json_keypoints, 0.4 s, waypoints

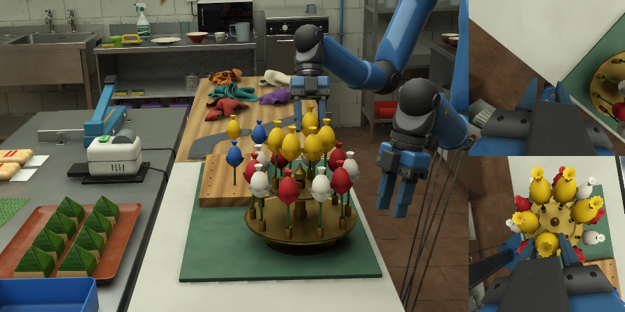R 463 175 290, 3 47 -88, 100 0 3, 46. L 333 502 218, 21 12 -97, 50 -87 0, 38. Base. Camera 605 1625 738, 3 -94 -34, -100 -2 -4
{"right": {"points": [460.1, 119.2, 396.1, 430.1, 175.3, 289.1, 496.3, 175.5, 291.1]}, "left": {"points": [307.6, 487.4, 334.3, 347.4, 476.9, 218.0, 318.7, 526.8, 217.9]}, "base": [0.0, 0.0, 0.000]}

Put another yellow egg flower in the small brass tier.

{"right": {"points": [460.1, 119.7, 375.4, 432.9, 175.7, 268.5, 493.4, 175.9, 270.3]}, "left": {"points": [307.7, 487.6, 334.2, 347.5, 477.2, 217.8, 318.8, 527.1, 217.8]}, "base": [0.1, 0.1, 0.000]}
